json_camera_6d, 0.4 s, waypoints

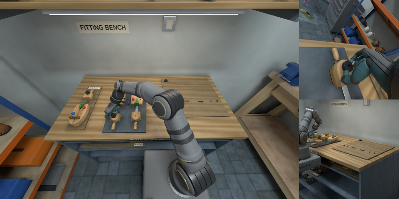R -230 106 659, 1 65 76, -82 44 -37, 14, tips 13 20 91, 14 56 91, 6 37 59. Base. Head 0 49. Camera 624, 0 -65 -76
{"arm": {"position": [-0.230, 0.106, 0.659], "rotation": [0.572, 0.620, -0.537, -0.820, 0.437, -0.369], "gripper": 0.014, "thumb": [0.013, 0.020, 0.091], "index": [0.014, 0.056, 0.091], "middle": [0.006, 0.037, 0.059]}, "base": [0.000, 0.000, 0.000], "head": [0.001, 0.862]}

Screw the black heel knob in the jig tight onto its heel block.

{"arm": {"position": [-0.228, 0.105, 0.660], "rotation": [-0.267, 0.732, -0.627, -0.964, -0.198, 0.179], "gripper": 0.000, "thumb": [0.014, 0.028, 0.088], "index": [0.016, 0.047, 0.088], "middle": [0.006, 0.037, 0.056]}, "base": [0.000, 0.000, 0.000], "head": [0.001, 0.862]}
